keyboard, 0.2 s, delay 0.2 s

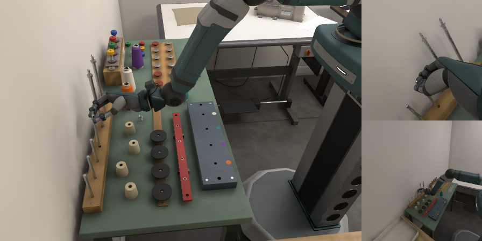R -244 534 607, -67 21 -71, -73 0 69, 3, tips 15 36 124, 22 55 122, 5 54 120. Base. Camera 1513, 0 67 74, 100 0 0

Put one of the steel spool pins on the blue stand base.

> d42 r4 s7 q1 x3
